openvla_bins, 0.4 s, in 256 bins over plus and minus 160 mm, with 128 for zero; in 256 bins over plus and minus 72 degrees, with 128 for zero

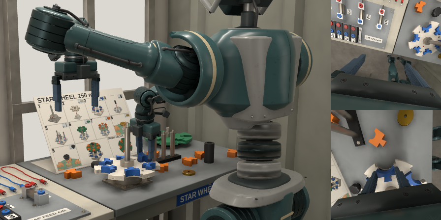R -71 152 1586, 0 94 33, 71 24 -66, 47. L -246 -15 1255, -1 98 18, 71 -12 70, 110. Base. Camera 527, 1 -98 -18

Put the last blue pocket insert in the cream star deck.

127 132 129 121 129 121 83 128 128 128 128 128 128 255 128 128 128
